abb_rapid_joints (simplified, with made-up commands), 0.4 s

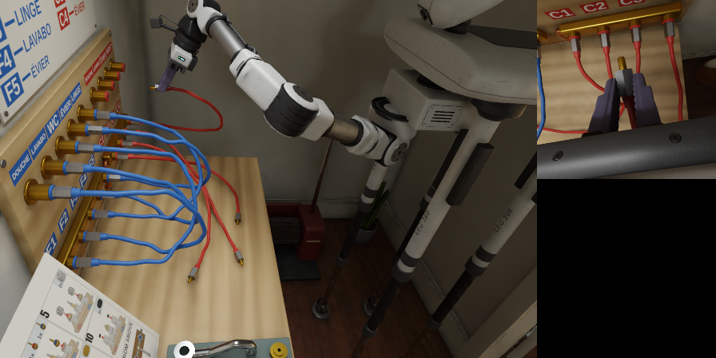R joints -26 111 75 84 -84 -95 -62, 840 -171 317, 48 4 -88, 6 -100 -1, 16. Torso joints 640. Camera 737 754 709, -19 -78 -60, -98 15 12
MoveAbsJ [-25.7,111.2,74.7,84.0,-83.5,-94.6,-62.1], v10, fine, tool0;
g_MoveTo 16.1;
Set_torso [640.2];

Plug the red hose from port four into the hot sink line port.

MoveAbsJ [-18.2,111.2,76.1,68.2,-81.4,-91.3,-49.2], v200, fine, tool0;
g_MoveTo 0.0;
Set_torso [641.3];
